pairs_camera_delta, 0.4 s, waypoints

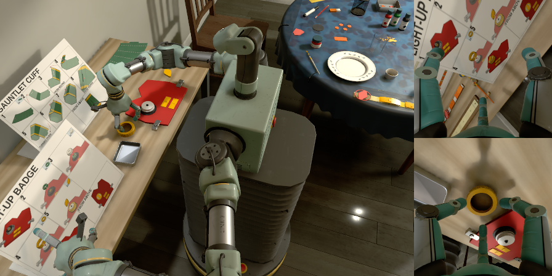R -331 -66 1366, 1 62 79, 12 -78 61, 67, tips 0 -41 144, 36 21 144, -36 21 144. L -382 293 912, -60 7 80, 73 -36 58, 142, tips 0 82 147, 71 -41 147, -71 -41 147. Base. Camera 1876, -1 -62 -78

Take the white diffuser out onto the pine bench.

R: position x=+40 y=-60 z=+21 rotation rx=-0.1 ry=+6.7 rz=+8.1 grip=-17 thumb thumb_x=+0 thumb_y=+6 thumb_z=-4 index index_x=-6 index_y=-4 index_z=-4 middle middle_x=+7 middle_y=-4 middle_z=-4 | L: position x=+0 y=-1 z=+0 rotation rx=-0.1 ry=+0.2 rz=+0.3 | base forward=+0 left=+0 turn_left=+0.0
